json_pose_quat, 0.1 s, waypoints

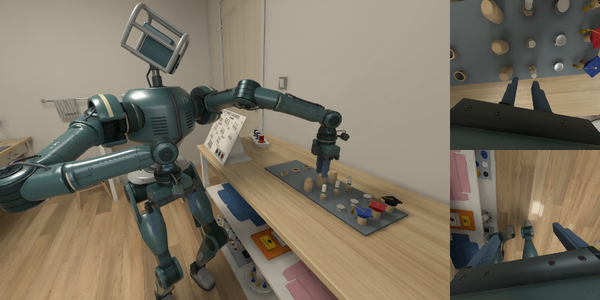R 379 -173 108, 0 0 -100, 0 -100 0, 110. L 559 365 116, -1 0 -100, 78 -63 -1, 28. Base. Camera 833 -378 484, -70 63 -34, 68 73 -5
{"right": {"position": [0.379, -0.173, 0.108], "rotation": [0.000, -1.000, 0.000, 0.000], "gripper": 0.110}, "left": {"position": [0.559, 0.365, 0.116], "rotation": [0.001, -0.902, -0.432, 0.005], "gripper": 0.028}, "base": [0.000, 0.000, 0.000]}

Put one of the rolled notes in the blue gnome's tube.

{"left": {"position": [0.579, 0.353, 0.098], "rotation": [-0.002, -0.901, -0.433, 0.003]}}
